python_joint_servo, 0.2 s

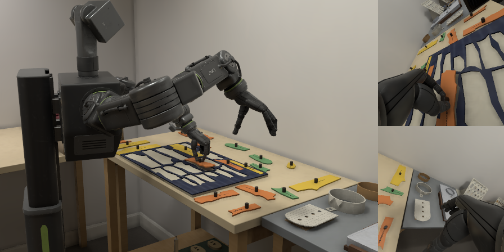R joints 147 74 -128 125 79 -80 65, 457 -321 1121, 0 0 -100, 96 -29 0, 81, tips 13 -10 103, 18 89 104, 3 90 105, -11 90 102, -24 88 86. L joints 74 63 -93 119 60 -44 25, 474 174 887, 0 0 -100, -77 64 0, 3, tips 13 -26 105, 13 -48 105, 5 -36 61, -8 -34 54, -18 -33 49. Torso joints 713. Base. Camera -68 -1404 1432, 29 93 -24, 95 -30 0
right.servo_j([2.572, 1.288, -2.231, 2.179, 1.372, -1.404, 1.140])
right.gripper.move(0.081)
right.move_thumb(0.013, -0.010, 0.103)
right.move_index(0.018, 0.089, 0.104)
right.move_middle(0.003, 0.090, 0.105)
right.move_ring(-0.011, 0.090, 0.102)
right.move_little(-0.024, 0.088, 0.086)
left.servo_j([1.300, 1.099, -1.621, 2.074, 1.050, -0.773, 0.444])
left.gripper.move(0.003)
left.move_thumb(0.013, -0.026, 0.105)
left.move_index(0.013, -0.048, 0.105)
left.move_middle(0.005, -0.036, 0.061)
left.move_ring(-0.008, -0.034, 0.054)
left.move_little(-0.018, -0.033, 0.049)
torso.move(0.713)
base.move(0.000, 0.000, 0.000)

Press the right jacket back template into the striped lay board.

left.servo_j([1.308, 1.076, -1.626, 2.076, 1.020, -0.824, 0.458])
left.gripper.move(0.000)
left.move_thumb(0.013, -0.029, 0.104)
left.move_index(0.014, -0.047, 0.105)
left.move_ring(-0.008, -0.034, 0.053)
